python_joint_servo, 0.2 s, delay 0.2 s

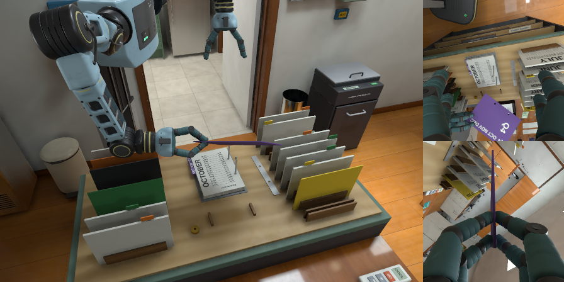R joints -25 119 -50 122 -86 -73 130, 400 -410 249, 95 28 -12, -12 69 71, 0, tips 19 -5 130, 19 7 131, -19 6 131, -19 -6 130. L joints 117 13 -100 95 -64 71 91, 418 -71 372, 5 -22 -97, 97 23 0, 112, tips 19 66 131, 19 -66 131, -19 -66 131, -19 66 131. Torso joints 843. Base. Camera 534 -999 768, -14 75 -65, 99 17 -2
right.servo_j([-0.442, 2.084, -0.876, 2.125, -1.506, -1.279, 2.271])
right.gripper.move(0.000)
right.move_thumb(0.019, -0.005, 0.130)
right.move_index(0.019, 0.007, 0.131)
right.move_middle(-0.019, 0.006, 0.131)
right.move_ring(-0.019, -0.006, 0.130)
left.servo_j([2.047, 0.233, -1.747, 1.654, -1.118, 1.248, 1.590])
left.gripper.move(0.112)
left.move_thumb(0.019, 0.066, 0.131)
left.move_index(0.019, -0.066, 0.131)
left.move_middle(-0.019, -0.066, 0.131)
left.move_ring(-0.019, 0.066, 0.131)
torso.move(0.843)
base.move(0.000, 0.000, 0.000)

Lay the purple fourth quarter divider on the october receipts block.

right.servo_j([-0.416, 1.650, -0.604, 2.283, -1.155, -1.102, 1.868])
right.move_thumb(0.019, 0.024, 0.109)
right.move_index(0.019, -0.037, 0.091)
right.move_middle(-0.019, -0.035, 0.093)
right.move_ring(-0.019, 0.034, 0.093)
left.servo_j([2.047, 0.233, -1.747, 1.655, -1.118, 1.247, 1.592])
